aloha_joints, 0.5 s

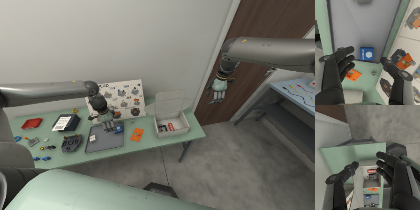R joints 114 17 -132 65 -68 35 -66, 668 -217 264, 0 0 -100, -93 -38 0, 44, tips 0 -32 145, 23 30 147, 0 30 147, -23 30 147. L joints 100 66 -123 106 -66 -3 -23, 455 405 95, 1 1 -100, 88 48 1, 64, tips 0 41 145, 23 -40 147, 0 -40 147, -23 -40 147. Torso joints 844. Base. Camera 134 17 720, 66 13 -74, 20 -98 0
[1.745, 1.159, -2.138, 1.857, -1.157, -0.058, -0.398, 0.50, 0.000, 0.041, 0.145, 0.023, -0.040, 0.147, 0.000, -0.040, 0.147, -0.023, -0.040, 0.147, 1.998, 0.302, -2.303, 1.139, -1.180, 0.612, -1.149, 0.35, 0.000, -0.032, 0.145, 0.023, 0.030, 0.147, 0.000, 0.030, 0.147, -0.023, 0.030, 0.147, 0.844, 0.000, 0.000, 0.000]

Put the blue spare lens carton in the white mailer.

[1.606, 1.072, -2.141, 1.771, -1.036, -0.095, -0.355, 0.51, 0.000, 0.042, 0.145, 0.023, -0.040, 0.147, 0.000, -0.040, 0.147, -0.023, -0.039, 0.147, 1.999, 0.303, -2.303, 1.142, -1.180, 0.611, -1.148, 0.35, 0.000, -0.032, 0.145, 0.023, 0.030, 0.147, 0.000, 0.030, 0.147, -0.023, 0.030, 0.147, 0.844, 0.000, 0.000, -0.001]
